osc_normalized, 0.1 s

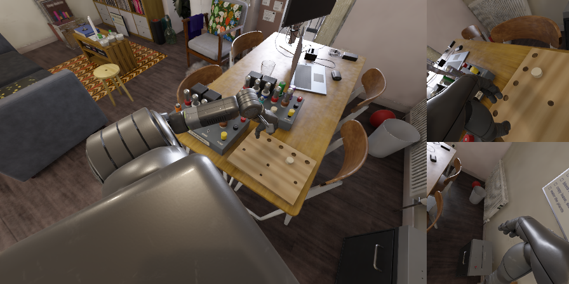R 554 -228 1335, 0 0 -100, 100 0 0, 96, tips 15 -12 123, 21 106 124, 4 106 125, -13 107 122, -28 104 102. L 445 324 891, 0 0 -100, -99 12 0, 42, tips 15 -18 125, 23 -76 125, 6 -75 125, -10 -40 66, -21 -39 59. Base. Head 58 54. Camera 32 62 1452, 31 49 -81, 85 -53 0

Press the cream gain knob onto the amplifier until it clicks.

[0.002, -0.003, -0.001, 0.000, 0.000, 0.000, -1.00, 0.000, 0.000, 0.000, 0.000, 0.000, 0.000, 0.000, 0.000, 0.000, 0.000, 0.000, 0.000, 0.000, 0.000, 0.000, 0.082, -0.122, -0.045, 0.001, 0.003, -0.012, 0.13, 0.000, 0.000, 0.000, 0.000, 0.000, 0.000, 0.000, 0.000, 0.000, 0.000, 0.000, 0.000, 0.000, 0.000, 0.000, 0.000, 0.000, 0.000, 0.000, 0.000]
